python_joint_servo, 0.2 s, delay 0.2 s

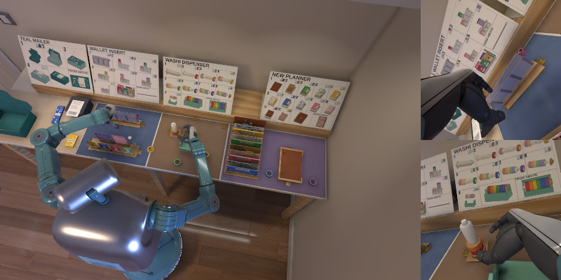R joints 37 33 -25 97 49 -45 58, 623 -159 72, 21 78 -59, 97 -26 0, 33, tips 15 13 124, 15 80 125, 6 43 74. L joints 98 41 -83 102 48 -91 52, 595 244 166, -1 34 -94, -100 -1 0, 34, tips 15 -13 125, 15 -80 126, 6 -44 74. Torso joints 241. Base. Camera -84 -464 1482, 44 8 -90, 18 -98 0
right.servo_j([0.646, 0.571, -0.432, 1.690, 0.848, -0.791, 1.012])
right.gripper.move(0.033)
right.move_thumb(0.015, 0.013, 0.124)
right.move_index(0.015, 0.080, 0.125)
right.move_middle(0.006, 0.043, 0.074)
left.servo_j([1.705, 0.722, -1.444, 1.784, 0.837, -1.594, 0.900])
left.gripper.move(0.034)
left.move_thumb(0.015, -0.013, 0.125)
left.move_index(0.015, -0.080, 0.126)
left.move_middle(0.006, -0.044, 0.074)
torso.move(0.241)
base.move(0.000, 0.000, 0.000)

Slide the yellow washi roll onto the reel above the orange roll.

right.servo_j([0.406, 0.759, -0.234, 1.947, 0.783, -0.839, 1.194])
right.gripper.move(0.034)
right.move_middle(0.006, 0.044, 0.074)
left.move_thumb(0.016, -0.013, 0.125)
left.move_middle(0.006, -0.043, 0.074)
